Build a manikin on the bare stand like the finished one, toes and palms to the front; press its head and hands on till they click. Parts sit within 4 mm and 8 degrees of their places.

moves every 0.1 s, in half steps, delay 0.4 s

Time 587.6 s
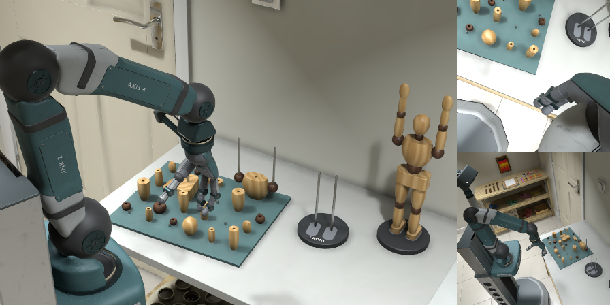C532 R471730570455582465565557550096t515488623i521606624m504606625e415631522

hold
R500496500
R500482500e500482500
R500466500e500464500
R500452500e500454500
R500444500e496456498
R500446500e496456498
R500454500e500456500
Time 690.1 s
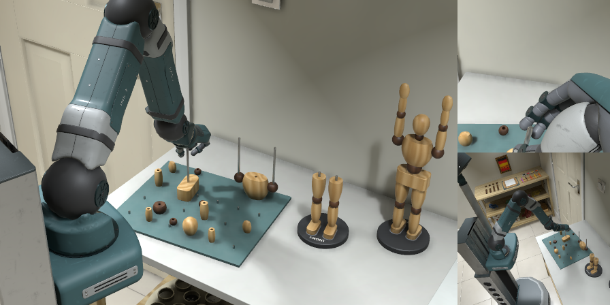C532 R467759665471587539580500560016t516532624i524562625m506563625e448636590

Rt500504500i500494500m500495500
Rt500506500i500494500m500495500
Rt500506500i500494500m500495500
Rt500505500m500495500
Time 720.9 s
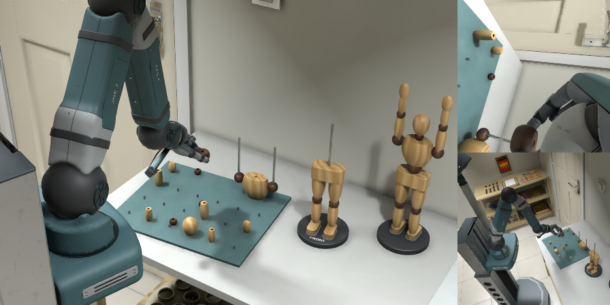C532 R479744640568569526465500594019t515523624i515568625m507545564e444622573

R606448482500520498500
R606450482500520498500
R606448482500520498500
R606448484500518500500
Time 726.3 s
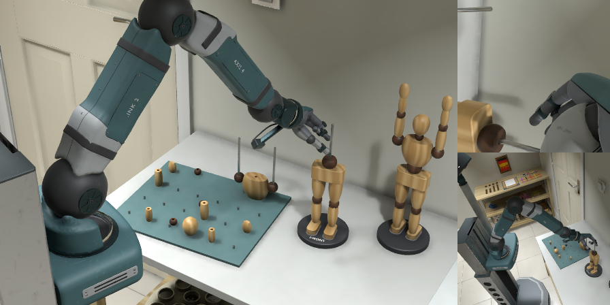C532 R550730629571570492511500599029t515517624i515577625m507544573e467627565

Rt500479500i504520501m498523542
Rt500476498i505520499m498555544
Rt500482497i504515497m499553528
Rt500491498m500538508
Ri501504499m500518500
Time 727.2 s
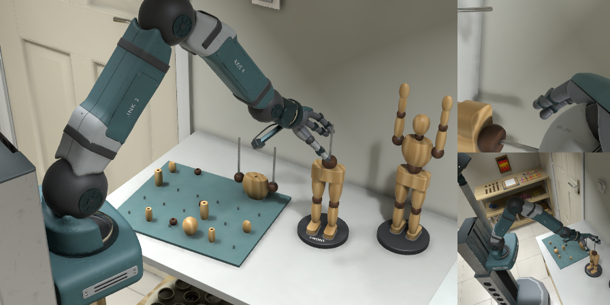C532 R550730629571570492511500599096t515488623i520603625m504601626e467627565

R442522550508506527500t500515501i500486501m500488500
R431530561510506531500t500513500i500489500m500488500
R425536566509508533500t500504500i500501500m500498500
R423540566507510535500t500505500i500497500m500498500
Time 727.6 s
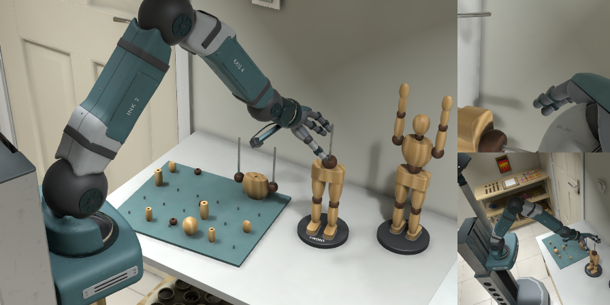C532 R548731631568573493512499599096t515491624i521602625m504602625e466627565

R425542564506510533500t500504500i500497500m500495500
R427550565506510531500i500497500m500495500
R431560561504510528500i500497500m500495500
R438570555502510526500t500505500m500499500
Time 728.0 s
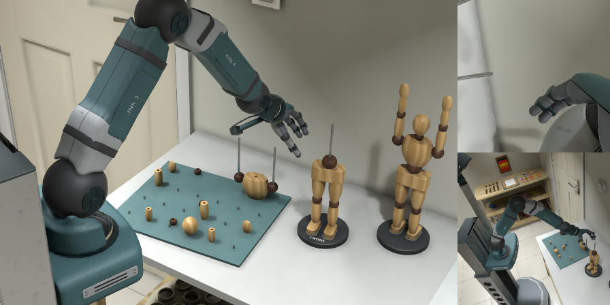C532 R533738643550586495518495598072t515504624i521590626m504591625e464628571

R446582546500510522500t500501500m500498500
R457590537501508516500t500504500i500499500m500498500
R472588524501504510500t500498500m500499500
R485576513
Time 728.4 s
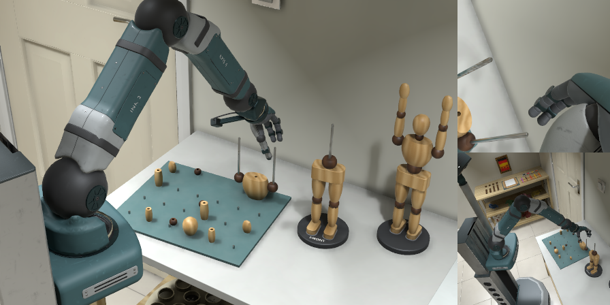C532 R519750656530595494526498597063t515508624i521586626m504586626e463634580

R494544506
R496518500500500500500
R498500500
hold
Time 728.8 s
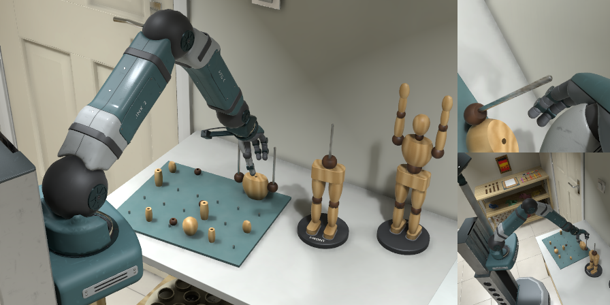C532 R511768662519598493531500595060t515510624i521585626m504585626e465646590

hold
hold
R500524500t500505500i500496500m500495500
R500546500
R500552500t500505500i500496500m500495500
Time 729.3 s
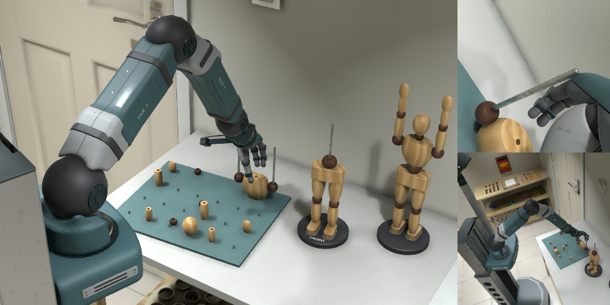C532 R510772663519598494531500595061t515509624i521585626m504585626e466650592

R500542500t500504500i500496500m500495500
R500526500t500504500i500495500m500495500
Rt500504500i500495500m500494500
Rt500504500i500494500m500494500
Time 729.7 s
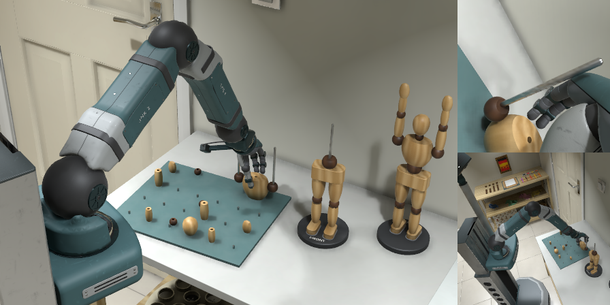C532 R510778663519598493531500595054t515513624i521582626m504581626e467653594

Rt500504500i500494500m500494500
Rt500502499i500498499m500499499
Rt500508499i500495499m500497499
Rt501514498i500491498m500496498
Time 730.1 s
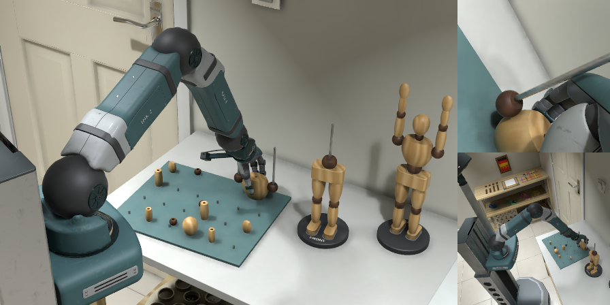C532 R511782663519598494531500595044t515517624i521576626m504574626e468657595

Rt501516497i500490498m500494498
R500496500t501516497i500488498m500493498
R500478500
R500454500
R500422500
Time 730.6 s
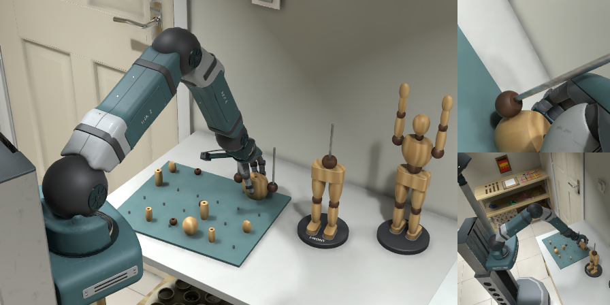C532 R511782663519598494531500595040t515519624i521574625m504573625e468657595

R500398500
R502388498
R504388494500502500500
R513388491500504500500
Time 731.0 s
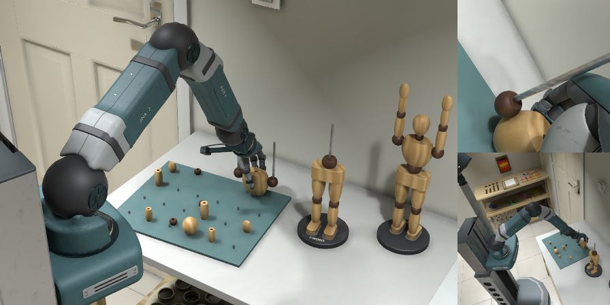C532 R511776663519598494531500595040t515519624i521574625m504573625e467654594

R519390485500504502500
R532394478500506500500
R540400471500510500500
R551406462500512500500
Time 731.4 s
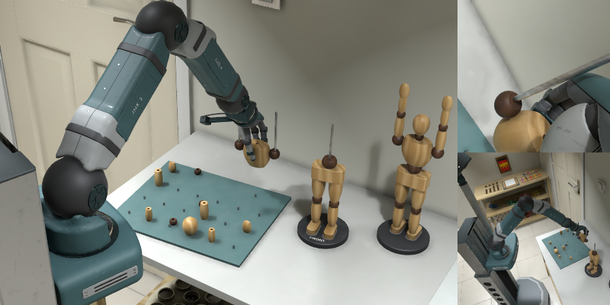C532 R511753662519598494531500595040t515519624i521574625m504572625e462640586

R558414456498512500500
R566422451498514500500
R572430447500516500500
R577436444500518500500
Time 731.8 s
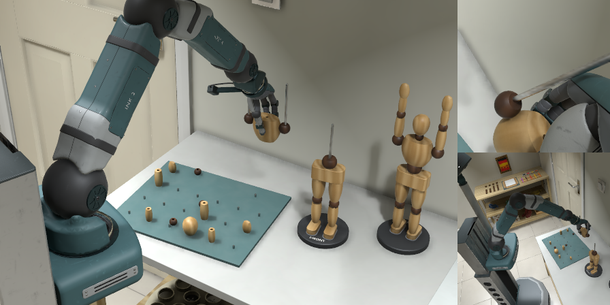C532 R518732657519598493536499593040t515519624i521574625m504572625e459629576

R577440440500518500500
R579440440500518500500
R579442440500516500500
R577446442498516500500
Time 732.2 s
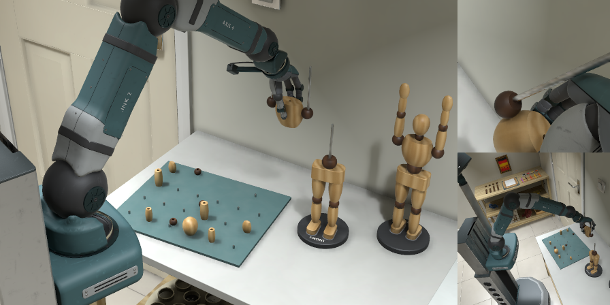C532 R531716647518598491546500589040t515519624i521574625m504572625e459624568

R568456447500514500500
R545480465
R517504485
R504510496500500500500
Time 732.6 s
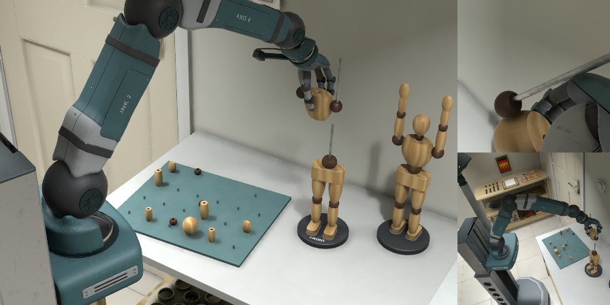C532 R547704635516598489557500582040t515519624i521574625m504572625e461622562

hold
hold
hold
R492508497
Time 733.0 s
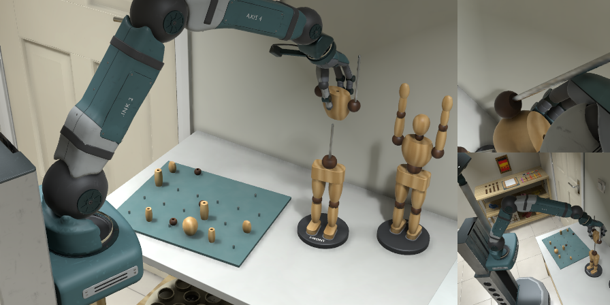C532 R554701629516598488561500579040t515519624i521574625m504572625e464622559

R487516493
R488518493
R496512498
R502510500
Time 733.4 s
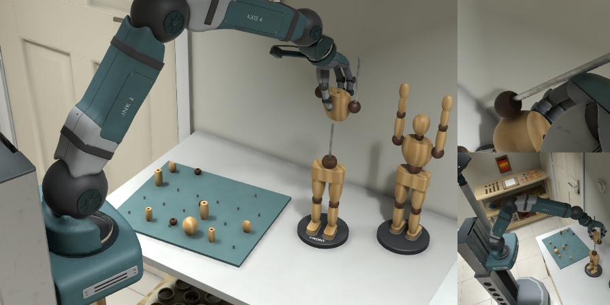C532 R554702629516598488561500579040t515519624i521574625m504572625e464623560

R502508500
R502508500
R500510500
hold
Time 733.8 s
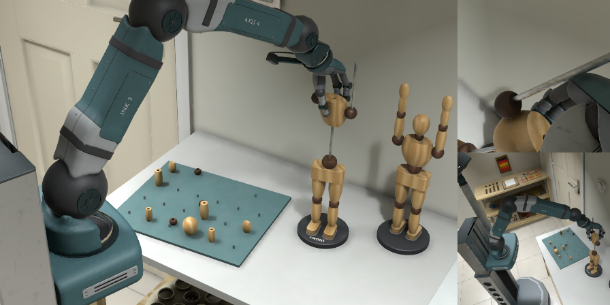C532 R552705628516598488561500579040t515519624i521574625m504572625e463622559

hold
hold
hold
R500516498
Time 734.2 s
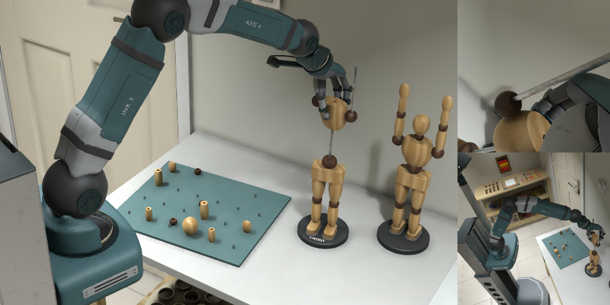C532 R553707629516598488561500579040t515519624i521574625m504572625e464623560

R500534498
R498552500
R498560500
R498566500
R500562498
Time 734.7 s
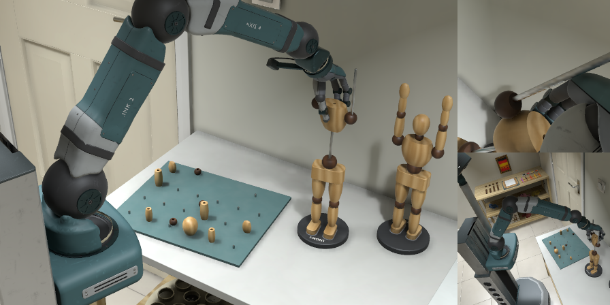C532 R552710628516598488561500579040t515519624i521574625m504572625e465623560

R500550500
R500536500
hold
R500504500
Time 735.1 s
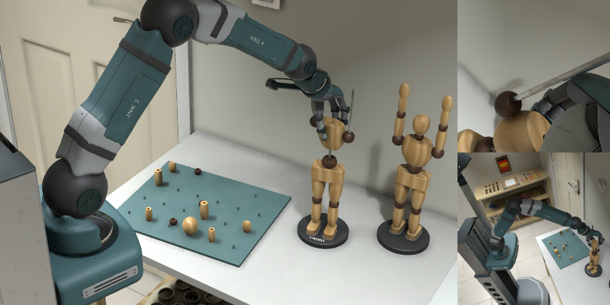C532 R552722628516598488561500579040t515519624i521574625m504572625e468626562

hold
hold
Rt501512498i499492498m501496499
R500494498t500504500i500497500m500498500
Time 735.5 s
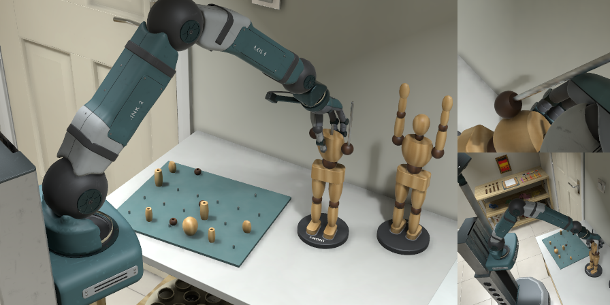C532 R552728628516598488561500579040t515519624i521574625m504572625e470629564

R500470498t500499500i500501500m500501500
R498444500t500497500i500503500m500503500
R498422502t500496500i500505500m500505500
R496418502t500494500i500508500m500509500
R498426502i500506500
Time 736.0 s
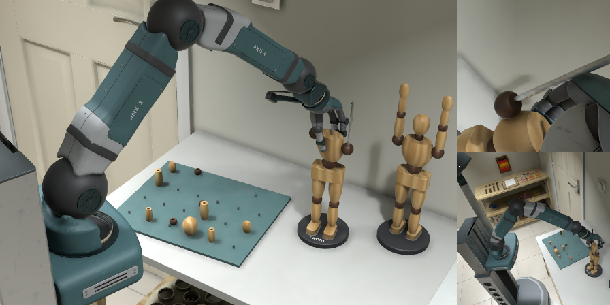C532 R552728628516598487561500579041t515517625i521574626m504573626e470629564

R496442500
R498466500t500499500
hold
hold
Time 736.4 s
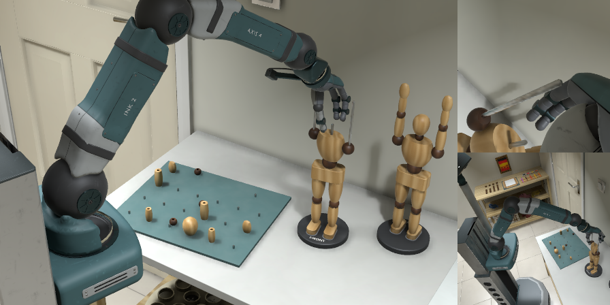C532 R552712629516598488561500579053t515513624i521581626m504580626e466624561

hold
hold
Rt500498500i499503500m500495498
Rt500491501i498511501m500481489
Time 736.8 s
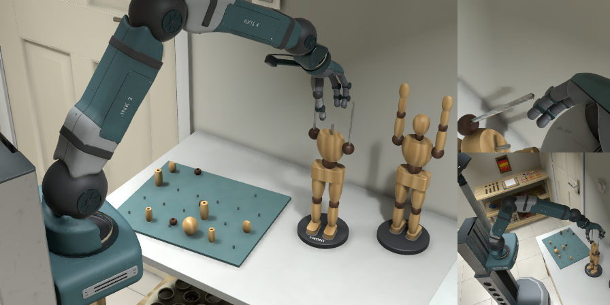C532 R551706629516598488561500579057t515511624i521583626m504583625e463622559

Rt500483500i496518500m501468472
Rt500481499i495518498m502468461
Rt500486498i496511497m501481463
Ri498505498
Rm501499491
Rm501500497
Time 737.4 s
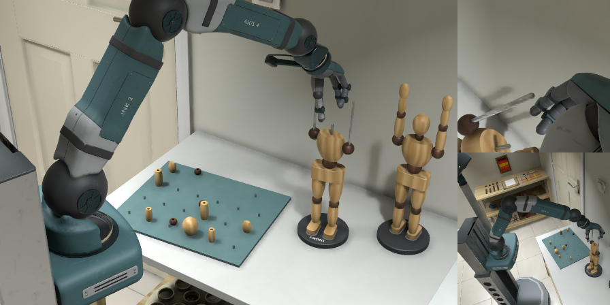C532 R551707629516598488561500579062t515502625i519595627m505562613e464622559

R500494500t500505501i500493501m500500498
R496462502t500516501i500487501
R490428503500498500500
R473408506500496500500t500512500
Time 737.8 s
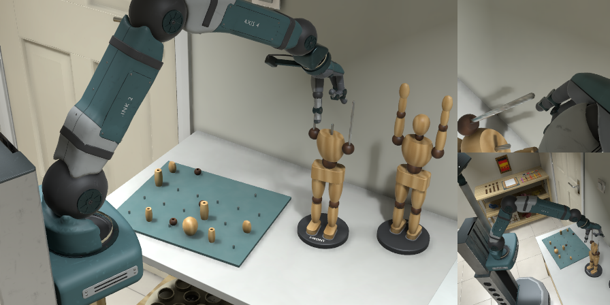C532 R551707629516598488561500579070t515488623i515603625m506543576e464622559

R455412513500494502500t500512500i500493499
R430436521502492502500t500514500i500490500
R410470527502490502500t500512500i500489500
R402508528502488504500t500510500i500489500
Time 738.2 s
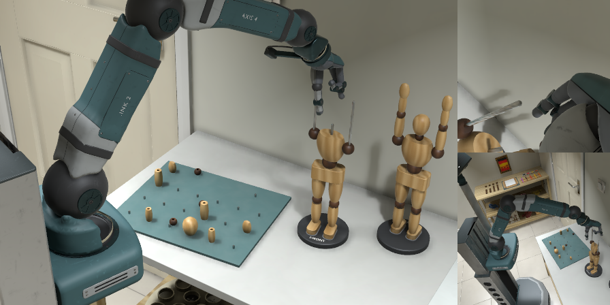C532 R551699629516598488560500580051t515501625i515590626m506543574e461621558

R403534531502488504500t500499500i500498500
R407554529502488504500t500505499i500494499m500500498
R410562527502488504500t500502500m500501500
R414568525502488504500t500503500m500500501
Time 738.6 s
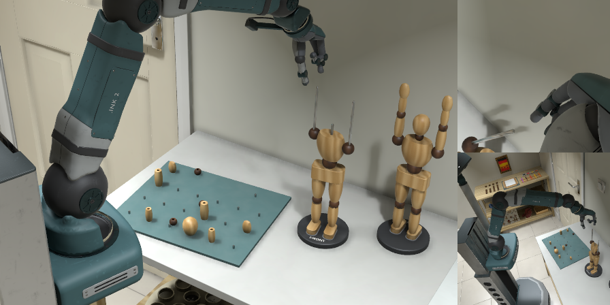C532 R537686633516598490556500583031t515516624i515581626m506543574e452615554

R418574528502488504500t500502500i500497500m500500501
R422578526502488504500t500499500i500501500
R424580524502488504500t500505499i500497500m500500499
R426582522502488502500t500499500i500501500m501500500
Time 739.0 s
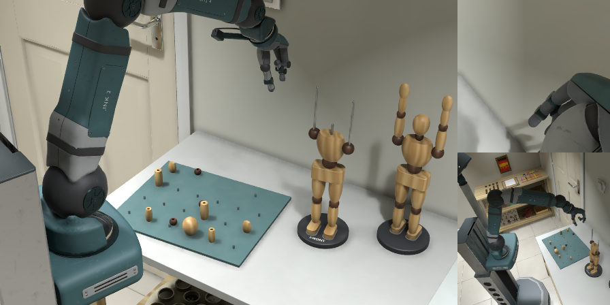C532 R518696638514599492549500587023t515521624i515573625m506543573e446613553

R430584521502490502500t500504500i500496500m500500499
R434588521502490502500t500499500i499501500m500500501
R438592519500490502500t500499500
R444596518500492502500
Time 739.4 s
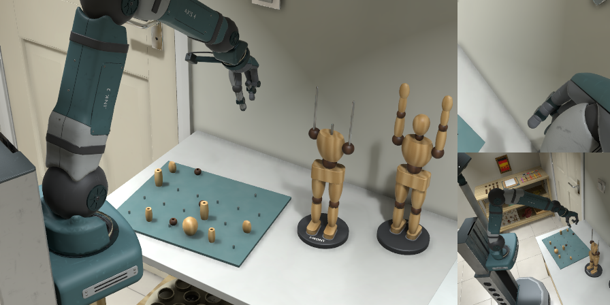C532 R503712643513599494541500591021t515522624i516572625m506543574e444614556

R451598514502492502500
R459600513502494502500
R463604511500494502500
R469606510500496502500
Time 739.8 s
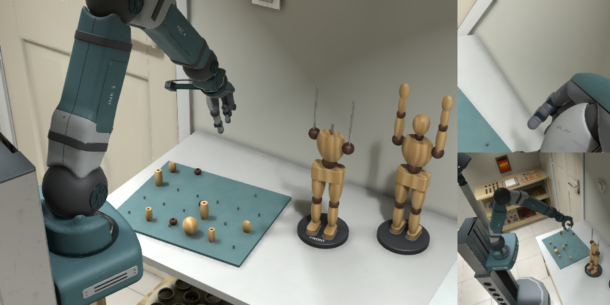C532 R489730647512599496534500594019t515523624i515571625m506543574e445617565

R475606508500496500500
R482608505
R488606503502498500500
R494596502
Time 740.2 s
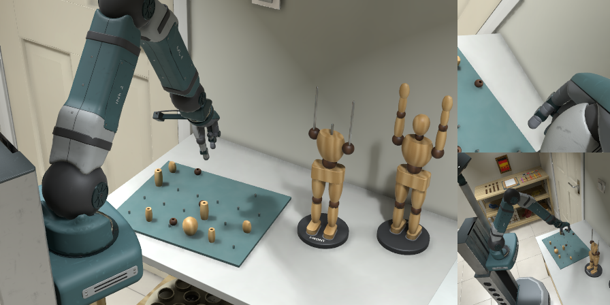C532 R481751650511599496529500596021t515522624i515572625m506543574e449626578

R496578500
R498546500
hold
hold
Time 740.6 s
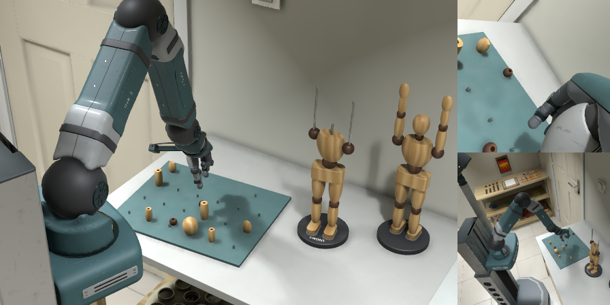C532 R477773651510599497527500596021t515522624i515572625m506543574e453640591

hold
hold
hold
R500510498t500504500i500496500
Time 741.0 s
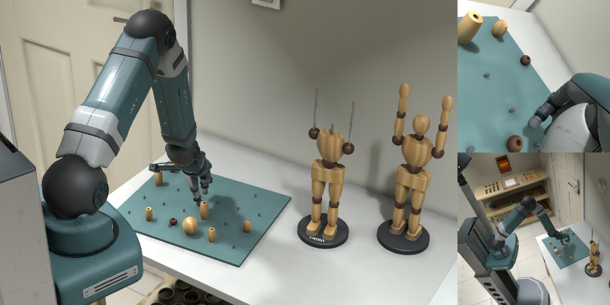C532 R477784651510599497527500596021t515522624i515572625m506543574e455648597

R502522498
R502526500i500496500
R500522500t500503500i500496500
Rt500503500i500496500
Rt500503500i500496500
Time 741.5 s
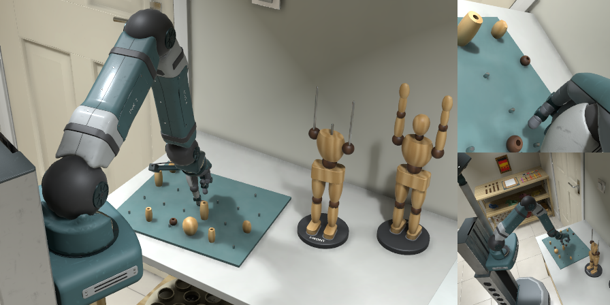C532 R476785651510599497527500596020t515523624i515571625m506543574e455649597

R500500500t500503500i500496500
Rt500503500i500496500
Rt500503500i500496500
Rt500503500i501496500
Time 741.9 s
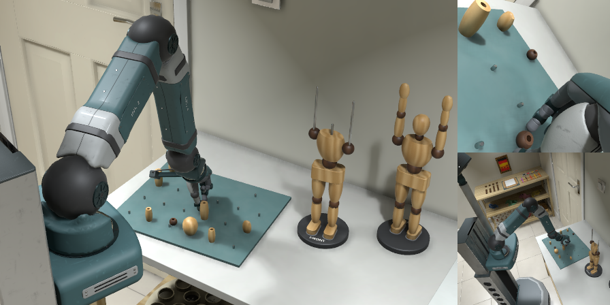C532 R477789651510599497527500596013t515527624i515566625m506543574e456652599

Rt500501499i500498499
Rt500505498i501494498m500500497
hold
R500492500t501506499m500500497
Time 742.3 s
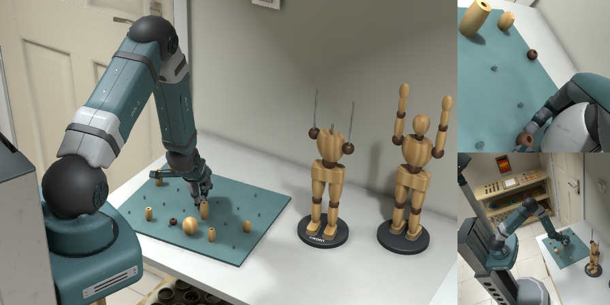C532 R477789651510599497527500596008t515530624i515562626m506543574e456653599

R500478500m500500497
R502444500m500500497
R504412498m500500497
R506394496500502500500
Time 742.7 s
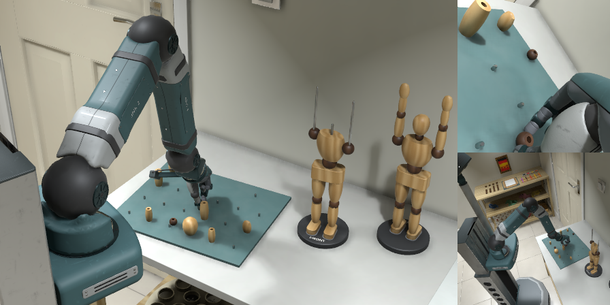C532 R477789651510599497527500596007t515531624i516561625m506543572e456652599

R510390495m500500497
R518392495498504500500
R525392494498506500500
R529396490500506500500m500501498
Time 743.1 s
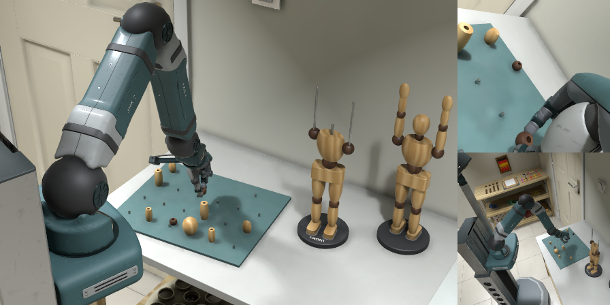C532 R477776651510599497527500596007t516531624i516561625m506544569e454644594

R535398489500508500500
R541398487498510500500
R549402486498510500500
R553406484500512500500
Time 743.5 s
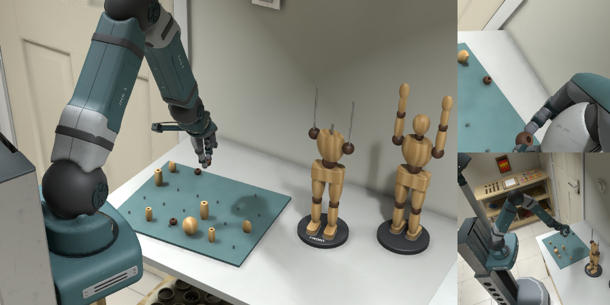C532 R481753650510599497530500595007t516531624i516561625m506544566e450629581

R560408483500512500500
R564412481500514500500
R570416479500514500500
R574420476498514500500
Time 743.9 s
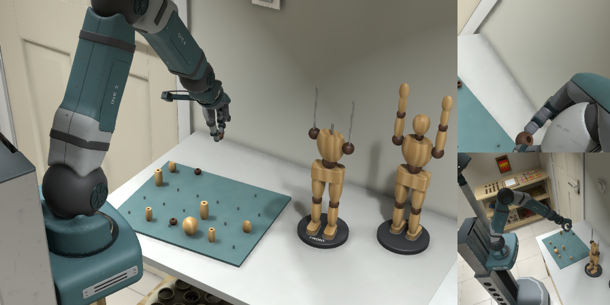C532 R489733647510599496536500593007t516531624i516561625m507545565e446619568

R576420476498516500500
R580422474500516500500
R582426474500516500500
R584430472500516500500
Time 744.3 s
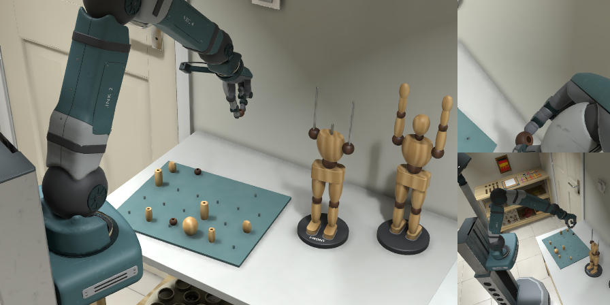C532 R502714643509599495546500589007t516531624i516561625m507545565e445615558

R586436473500516500500
R593444471500516498500
R597454467500516498500
R599478466500516500500
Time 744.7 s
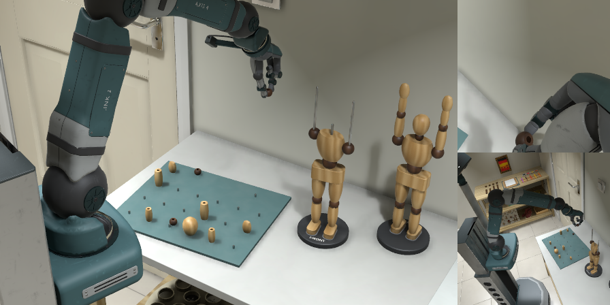C532 R518698639508599494555500583007t516531624i516561625m507545565e446614554

R599506468500516500500
R584546472500514500500
R566576477500510498500
R539590485
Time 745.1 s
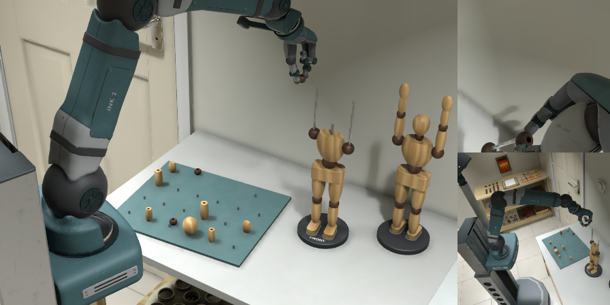C532 R537688633508599493565500576007t516531624i516561625m507545565e451615554

R519590491500502498500
R506566496
R502536498
R500512498
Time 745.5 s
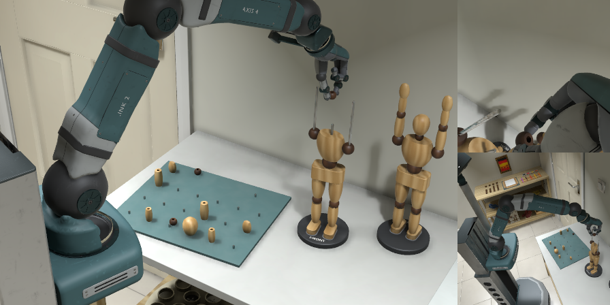C532 R552698628507599492571500570007t516531624i516561625m507545565e462620557

hold
hold
R496502504
R493506508500498500500
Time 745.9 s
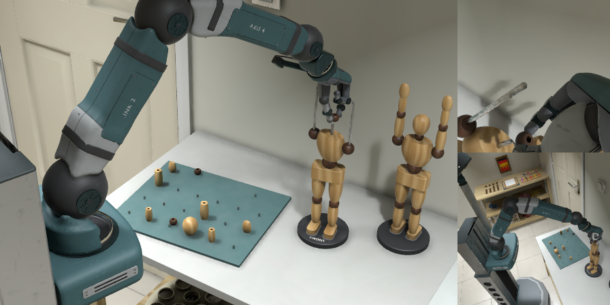C532 R554710627507599492572500570007t516531624i516561625m507545565e466624560

R493510508
R498512504
R502510500
R502508500
R502510500
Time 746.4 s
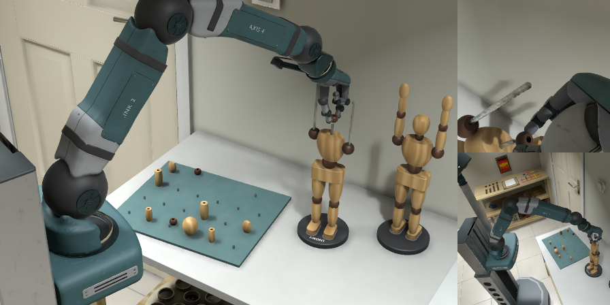C532 R553710628508599493571500570007t516531624i516561625m507545565e466624560

R500512500
R500518500
R498524500
R498526500
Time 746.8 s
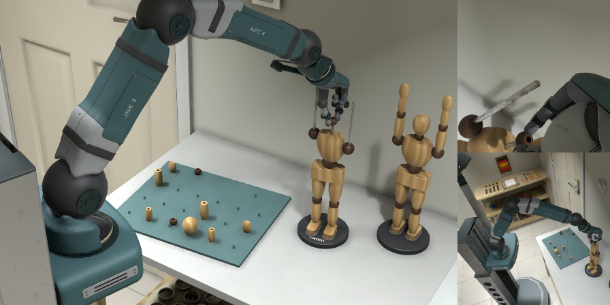C532 R553713628508599492571500570007t516531624i516561625m507545565e466624561

R500522500
R500512500
hold
R500500500
